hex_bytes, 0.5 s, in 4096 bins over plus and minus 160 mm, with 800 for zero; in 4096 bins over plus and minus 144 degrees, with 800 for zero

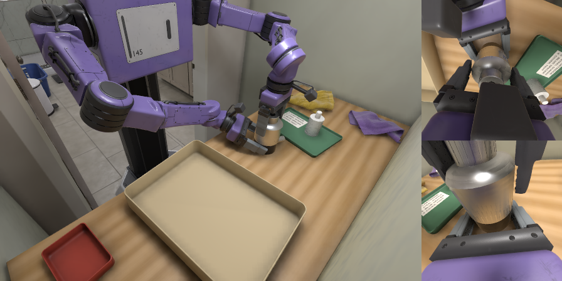R 189 490 558, 89 35 -28, -30 0 -95, 77. L 192 415 557, 0 100 0, 67 0 74, 87. Camera 511, 1 66 75, 100 -2 0

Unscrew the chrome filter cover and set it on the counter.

8008008008008008004787FD7FF8058028018A7120
